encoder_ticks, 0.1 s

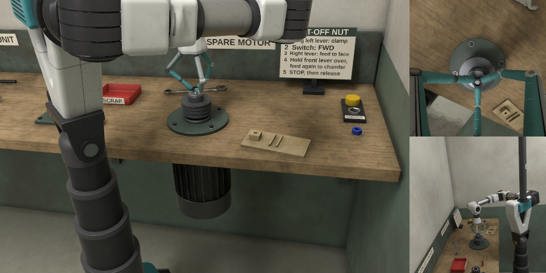R joints 82 9 -91 94 -99 88 -49, 400 128 85, 0 1 -100, 70 -71 -1, 15, tips 0 -14 166, 11 7 166, -12 7 167. Torso joints 412. Base. Camera -168 -813 598, 46 73 -51, 83 -56 -6
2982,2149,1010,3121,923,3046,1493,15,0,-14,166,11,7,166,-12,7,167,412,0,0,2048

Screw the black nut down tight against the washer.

2964,2148,1030,3122,905,3065,1927,0,0,-9,164,6,4,164,-5,3,163,412,0,0,2048
